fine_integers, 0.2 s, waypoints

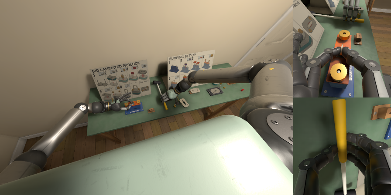R 465 -276 880, 7 48 -87, 1 88 48, 12, tips 0 -15 144, 23 15 146, 0 14 147, -23 14 147. L 482 -5 953, 6 -93 -35, -100 -5 -4, 0, tips 0 7 144, 23 -78 145, 0 -7 146, -23 -78 146. Base. Head -16 58. Camera 120 -21 1599, 50 -15 -85, -28 -96 0
46529,-27623,88050,395,29750,7650,1189,0,-1526,14450,2303,1503,14622,0,1433,14706,-2303,1403,14675,48165,-542,95294,15034,-14640,10794,0,0,651,14404,2303,-7759,14500,0,-666,14553,-2303,-7784,14551,0,0,0,-2856,10209

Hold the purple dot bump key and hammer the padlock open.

46527,-28274,88536,472,28968,10179,0,0,727,13324,2303,417,14231,0,51,14198,-2303,57,14166,48176,-498,95329,15029,-14637,10797,0,0,-1355,13296,2303,-7858,14500,0,2427,12554,-2303,-7774,14559,-10,0,-2,-2836,10194
